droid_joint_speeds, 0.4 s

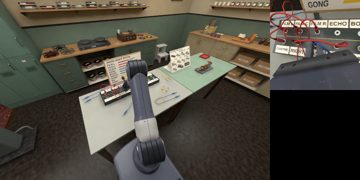R joints 19 56 79 65 26 -94, 668 -117 84, 60 21 -77, 34 -94 0, 13. Torso joints 584. Base. Head -31 45. Camera 10 111 762, 60 -37 -71, -52 -85 0

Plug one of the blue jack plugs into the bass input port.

[0.00, 0.05, -0.01, 0.09, -0.02, -0.10, 1.00, 0.000, 0.000, 0.000, 0.000, 0.00, 0.00]
